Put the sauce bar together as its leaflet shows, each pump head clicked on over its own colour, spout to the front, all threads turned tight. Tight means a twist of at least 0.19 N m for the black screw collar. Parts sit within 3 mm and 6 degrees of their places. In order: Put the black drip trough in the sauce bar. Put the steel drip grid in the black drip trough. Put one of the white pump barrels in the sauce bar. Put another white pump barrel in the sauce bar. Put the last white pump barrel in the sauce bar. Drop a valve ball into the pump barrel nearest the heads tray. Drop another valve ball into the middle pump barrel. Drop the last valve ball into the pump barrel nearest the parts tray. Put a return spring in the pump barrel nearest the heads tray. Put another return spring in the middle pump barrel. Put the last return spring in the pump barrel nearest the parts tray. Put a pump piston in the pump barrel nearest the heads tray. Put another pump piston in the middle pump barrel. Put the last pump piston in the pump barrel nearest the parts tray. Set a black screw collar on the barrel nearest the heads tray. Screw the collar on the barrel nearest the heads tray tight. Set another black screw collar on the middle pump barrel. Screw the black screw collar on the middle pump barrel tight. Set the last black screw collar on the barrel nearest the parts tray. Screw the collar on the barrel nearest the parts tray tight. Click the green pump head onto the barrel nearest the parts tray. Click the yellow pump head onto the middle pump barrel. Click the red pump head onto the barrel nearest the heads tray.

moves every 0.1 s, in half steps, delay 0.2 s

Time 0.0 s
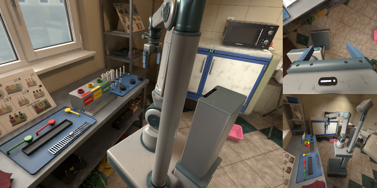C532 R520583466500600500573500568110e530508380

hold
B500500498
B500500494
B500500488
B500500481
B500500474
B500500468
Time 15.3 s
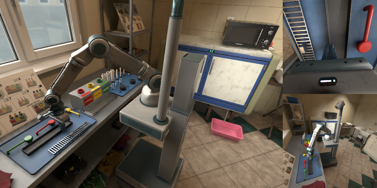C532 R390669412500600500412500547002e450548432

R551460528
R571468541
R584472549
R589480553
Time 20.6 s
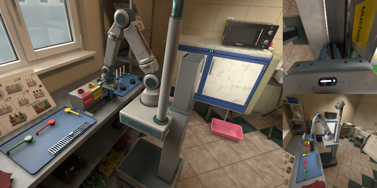C532 R447660492499600500413499549018e477521480

R462480405495546503500
R461488403495548503500
R458494403497546502500
R460496402497546502500
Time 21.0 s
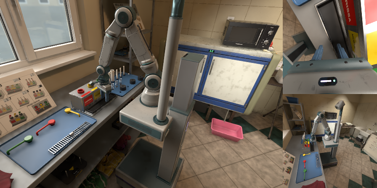C532 R439655474497600498432499573046e480518468

R460494402496548505500
R461494403496548505500
R458494403496548505500
R458496403499548506500
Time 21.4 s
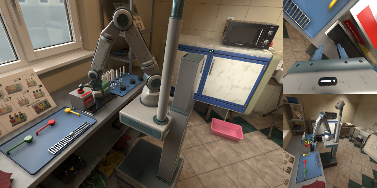C532 R430654453493600498462500592046e478519454

R461496403499548506500e505518412
R461494403499548506500
R459496404499546506500
R459498404501546504500
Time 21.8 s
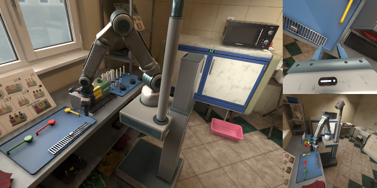C532 R420653429488599500501500600046e478523432

R460504406501548504500
R461510408502546506500
R467514420501540504500
R477512441501530504500
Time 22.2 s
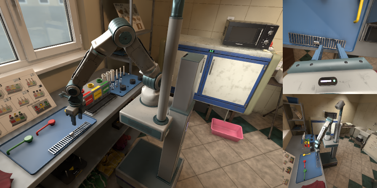C532 R411653409486599506536500593046e480532413

R486508466499518503500
hold
R497500499
hold
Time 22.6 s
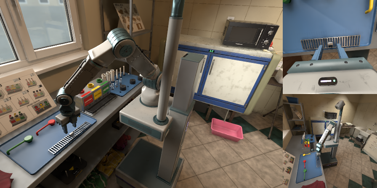C532 R407655400485599508549500587046e480538405

R500500500
R501510502
R501524504
R499536506
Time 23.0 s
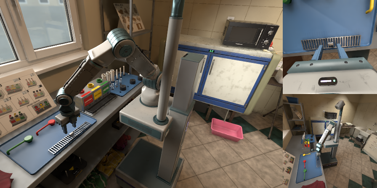C532 R407656400485599508549501587046e480538405

R498538504
R500536500
R500530500
R501522502
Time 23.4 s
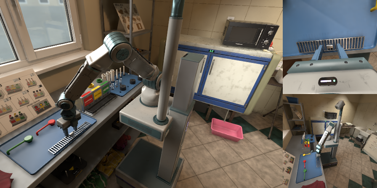C532 R407664401485599508549500587046e476542404

hold
hold
R500498500500500500460
R500500500500500500460
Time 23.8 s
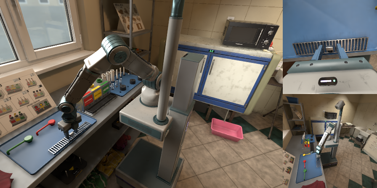C532 R407667401485599508549500587046e475544403

R500500500500500500460
R500500500
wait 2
R498480501
R497460507
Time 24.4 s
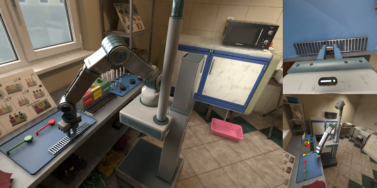C532 R407667401485599508549500587024e475544403

R495454528
R492462552500498500500e505474528
R488468564500496500500
R488472564
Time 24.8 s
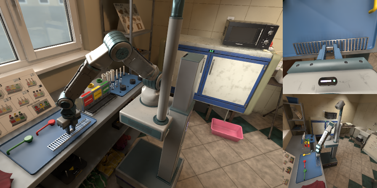C532 R406660403485599508549500587024e476540406

R496482551
R505492540
R521498549
R536498570
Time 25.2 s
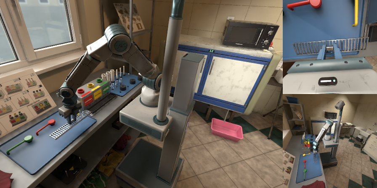C532 R404655416485599507547501588024e476535413

R543498584
R545498590
R546500592
R547500594
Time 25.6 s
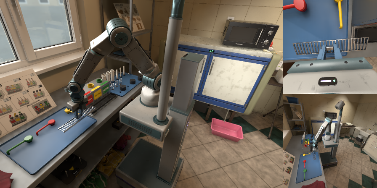C532 R411655430485599507547501588024e476529421

R547500594
R545498595
R546498592
R546500592
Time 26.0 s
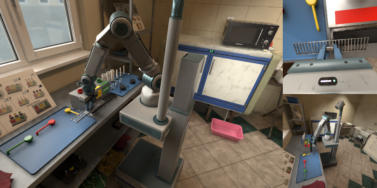C532 R423655452485599507547501588024e477522439

R546500592
R543500587
R535500568
R524500546
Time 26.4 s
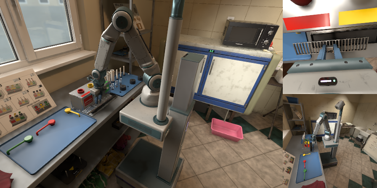C532 R433655472485599507547500588024e479519454

R511498524
R506498508
hold
R500500500
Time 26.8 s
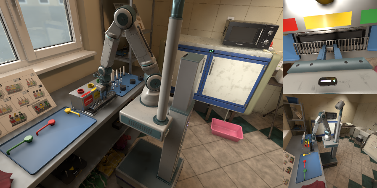C532 R437655481485599508547500588024e480518459

R497502502
R488512508
R480520514
R482522512
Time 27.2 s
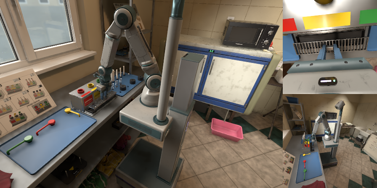C532 R437655481485599508547500588024e479518459

R492520506
R498518501
R500516500
R500516500
